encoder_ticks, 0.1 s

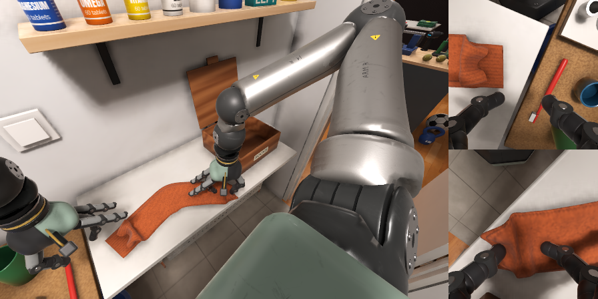R joints -33 119 26 143 -61 5 115, 349 -304 860, 5 4 -100, 72 69 6, 39, tips 0 -29 145, 23 100 131, 0 28 147, -23 100 131. L joints 122 21 -110 116 -70 23 105, 439 58 935, 0 0 -100, -18 98 0, 42, tips 0 30 145, 23 -100 132, 0 -29 146, -23 -100 132. Torso joints 635. Base. Camera 111 -60 1366, 50 -52 -69, -72 -70 0
1677,3403,2341,3672,1349,2103,3355,39,0,-29,145,23,100,131,0,28,147,-23,100,131,3431,2282,802,3370,1255,2310,3242,42,0,30,145,23,-100,132,0,-29,146,-23,-100,132,635,0,0,2048

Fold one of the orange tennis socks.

1668,3407,2344,3669,1356,2099,3356,30,0,-24,145,23,103,129,0,23,147,-23,103,129,3431,2281,802,3370,1254,2310,3242,42,0,31,145,23,-103,129,0,-29,146,-23,-104,128,635,0,0,2048
